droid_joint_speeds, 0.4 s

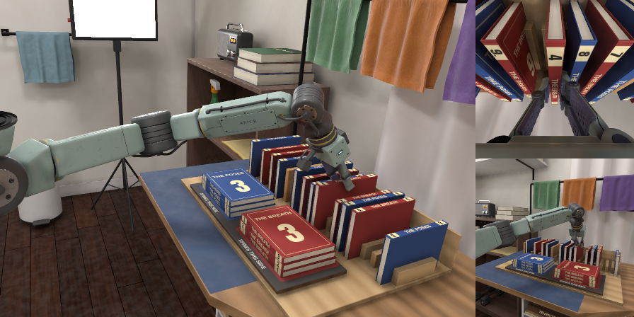R joints -27 90 72 71 -61 -81 -41, 979 -77 133, 57 0 -82, 0 100 0, 15. Torso joints 601. Base. Camera 339 -748 526, 42 83 -36, 90 -43 5

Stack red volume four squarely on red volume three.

[0.01, 0.17, -0.10, -0.02, -0.12, -0.16, 0.03, 0.94, 0.005, 0.000, 0.000, 0.000]
